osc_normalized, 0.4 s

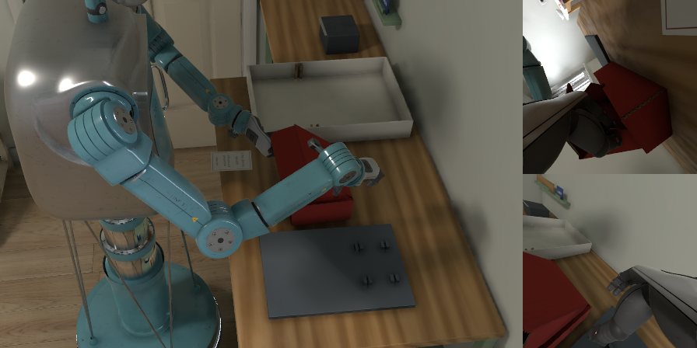R 563 -128 957, -10 26 -96, 94 33 -1, 70, tips 15 4 124, 21 89 125, 4 89 125. L 468 86 893, 98 2 -21, -2 100 1, 0, tips 15 -31 124, 21 -44 123, 4 -44 123. Base. Camera 205 -1073 2049, 10 68 -73, 99 -13 1

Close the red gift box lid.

[0.106, 0.249, -0.126, 0.411, 0.603, -0.404, -0.46, 0.000, 0.000, 0.000, 0.000, 0.000, 0.000, 0.000, 0.000, 0.000, 0.000, 0.000, 0.000, 0.000, 0.000, 0.000, 0.99, 0.000, 0.000, 0.000, 0.000, 0.000, 0.000, 0.004, 0.008, -0.004, 0.000, 0.000, 0.000]
